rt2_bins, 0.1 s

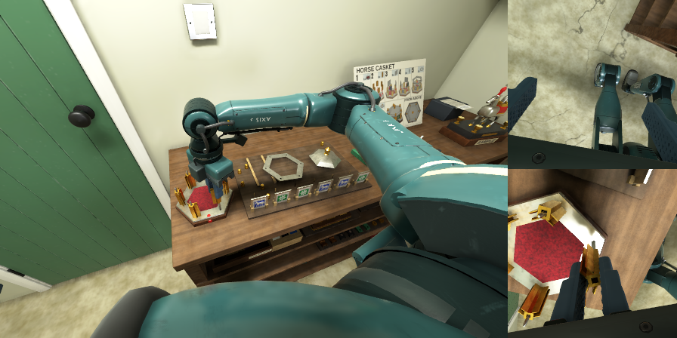R 425 -107 106, 0 1 -100, -95 -32 0, 16. L 304 263 233, 1 0 -100, 0 -100 0, 110. Base. Head -29 43. Camera 101 -41 484, 63 -36 -69, -49 -87 0

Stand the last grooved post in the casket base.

0 128 128 126 128 128 128 255 128 128 128 128 128 128 0 128 128 128 128 128
